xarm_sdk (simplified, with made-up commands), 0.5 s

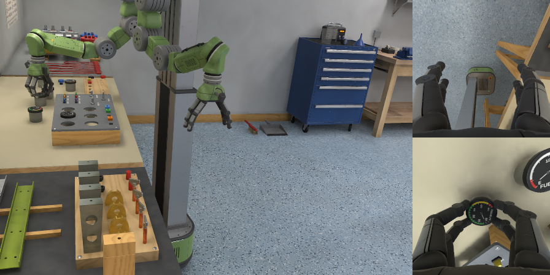R 492 -179 58, 0 0 -100, -83 -56 0, 39, tips 20 -26 145, 18 29 146, -18 27 146, -18 -26 146. L 4 633 168, 0 0 -100, 100 -3 0, 126, tips 18 74 147, 18 -74 147, -18 -74 147, -18 74 147. Base. Camera 599 1803 647, -42 -83 -37, -90 42 9
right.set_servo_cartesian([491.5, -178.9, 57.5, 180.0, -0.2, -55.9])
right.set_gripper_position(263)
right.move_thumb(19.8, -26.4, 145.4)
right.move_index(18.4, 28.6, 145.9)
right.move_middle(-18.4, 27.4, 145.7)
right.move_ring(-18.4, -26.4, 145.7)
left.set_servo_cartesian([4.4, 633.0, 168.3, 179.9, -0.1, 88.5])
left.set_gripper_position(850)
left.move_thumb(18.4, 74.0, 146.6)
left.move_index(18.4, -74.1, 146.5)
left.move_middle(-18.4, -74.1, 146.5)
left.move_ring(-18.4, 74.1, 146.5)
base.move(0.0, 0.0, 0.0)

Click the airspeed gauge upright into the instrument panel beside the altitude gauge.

right.set_servo_cartesian([488.3, -161.5, 111.9, 180.0, -0.2, -59.1])
right.set_gripper_position(163)
right.move_thumb(18.1, 11.7, 126.4)
right.move_index(18.4, -24.8, 112.5)
right.move_middle(-18.4, -24.6, 113.3)
right.move_ring(-18.4, 25.6, 112.5)
left.set_servo_cartesian([4.4, 632.9, 168.3, 179.8, -0.1, 88.5])
base.move(0.1, 0.0, 0.0)
